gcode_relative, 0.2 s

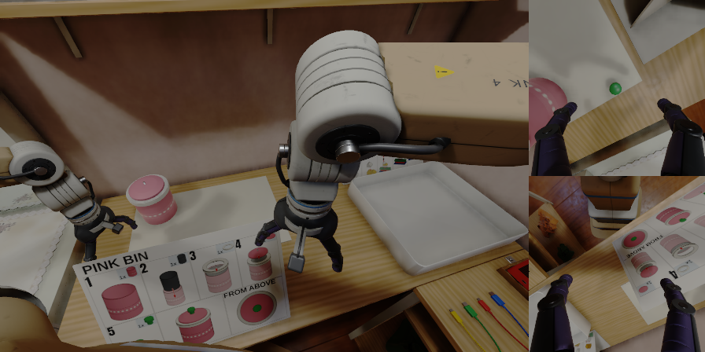R 282 32 304, 0 0 -100, 0 100 0, 126, tips 0 -74 146, 0 74 147. L 230 519 114, -1 0 -100, -100 -9 1, 120, tips 0 69 146, 0 -68 147. Base. Camera 93 31 680, 67 23 -70, 32 -95 0

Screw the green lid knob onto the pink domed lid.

T2 G91 G1 X1.2 Y0.2 Z-6.4 A0.0 B0.0 C0.0 S95.9
T2 M100 (thumb) 0.0 -10.0 0.0
T2 M100 (index) 0.0 9.8 0.0
